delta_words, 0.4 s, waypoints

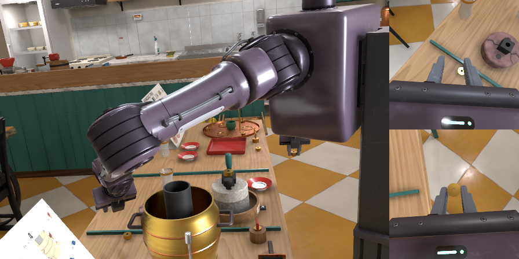R 336 563 1369, 9 86 49, 98 -1 -18, 24. L -291 521 978, -30 71 64, 91 0 42, 34. Base. Camera 651, -3 30 95, 100 10 0

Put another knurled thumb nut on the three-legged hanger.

R right 1 down 2 away 3 tipaway 0 close 10 L down 13 away 5 cw 6
